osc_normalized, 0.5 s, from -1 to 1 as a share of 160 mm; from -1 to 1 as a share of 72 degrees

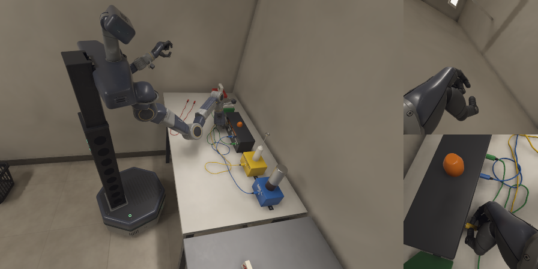R 652 -173 31, 56 30 -77, -37 -75 -55, 0, tips 17 36 105, 19 57 107, 7 45 62, -10 43 56, -22 42 51. L 474 290 384, 99 0 -17, -17 0 -99, 12, tips 17 -28 107, 17 -67 108, 6 -43 74, -10 -40 66, -22 -39 59. Base. Camera -170 -921 872, 49 57 -66, 82 -55 14

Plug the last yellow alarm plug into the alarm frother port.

[0.059, -0.016, 0.008, 0.000, 0.000, 0.000, 1.00, -0.002, 0.014, -0.014, 0.000, -0.011, -0.012, 0.000, 0.000, 0.000, 0.000, 0.000, 0.000, 0.000, 0.000, 0.000, -0.003, -0.001, 0.001, 0.000, 0.000, 0.000, 0.76, 0.000, 0.000, 0.000, 0.000, 0.000, 0.000, 0.000, 0.000, 0.000, 0.000, 0.000, 0.000, 0.000, 0.000, 0.000, 0.000, 0.000, 0.000]
